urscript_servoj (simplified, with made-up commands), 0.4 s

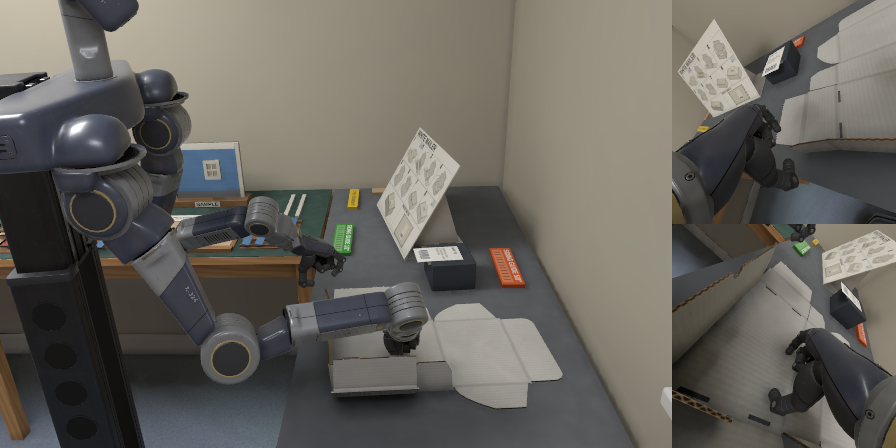R joints 9 33 -20 58 47 -80 -79, 517 -76 10, 1 1 -100, 10 100 1, 41, tips 16 9 117, 15 85 118, 6 43 74, -10 40 66, -21 39 60. L joints -6 -10 -17 116 -33 -78 47, 393 167 79, 8 4 -100, -89 -45 -8, 30, tips 16 -16 107, 16 -78 108, 6 -43 74, -10 -40 66, -22 -39 60. Torso joints 601. Base. Camera 354 -1031 749, 6 91 -40, 100 -9 -5
right: servoj([0.1486, 0.5767, -0.3524, 1.0071, 0.8266, -1.4027, -1.3875])
right: rq_move(147)
right: set_thumb([0.016, 0.009, 0.117])
right: set_index([0.015, 0.085, 0.118])
right: set_middle([0.006, 0.043, 0.074])
right: set_ring([-0.010, 0.040, 0.066])
right: set_little([-0.021, 0.039, 0.060])
left: servoj([-0.0969, -0.1728, -0.2911, 2.0274, -0.5813, -1.3573, 0.8138])
left: rq_move(176)
left: set_thumb([0.016, -0.016, 0.107])
left: set_index([0.016, -0.078, 0.108])
left: set_middle([0.006, -0.043, 0.074])
left: set_ring([-0.010, -0.040, 0.066])
left: set_little([-0.022, -0.039, 0.060])
set_torso([0.601])
set_base([0.000, 0.000, 0.0000])

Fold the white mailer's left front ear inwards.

right: servoj([0.1409, 0.5810, -0.3476, 0.9297, 0.8508, -1.3716, -1.4459])
right: rq_move(155)
right: set_thumb([0.006, 0.014, 0.118])
right: set_index([0.015, 0.089, 0.119])
right: set_ring([-0.010, 0.041, 0.066])
right: set_little([-0.021, 0.039, 0.059])
left: servoj([-0.0856, -0.1593, -0.2973, 2.0183, -0.6267, -1.4169, 0.8992])
left: rq_move(178)
left: set_little([-0.021, -0.039, 0.059])
set_torso([0.600])
set_base([0.000, 0.000, 0.0005])
